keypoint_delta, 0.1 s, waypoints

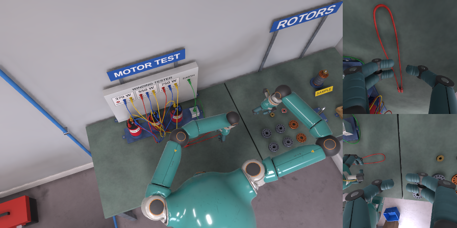R 410 1357 638, -22 98 2, 93 20 30, 22, tips 0 -20 130, 12 19 131, -12 19 130. L 192 1489 571, -21 98 3, 21 8 -97, 22, tips 0 20 129, 12 -19 131, -12 -19 130. Base. Camera 1548, -5 90 43, 100 5 0

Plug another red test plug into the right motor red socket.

R498500498497499501506500504t500499500i500501500m500500500 L500500500500500495498499504t500501500i500500500m500500500 B500547501
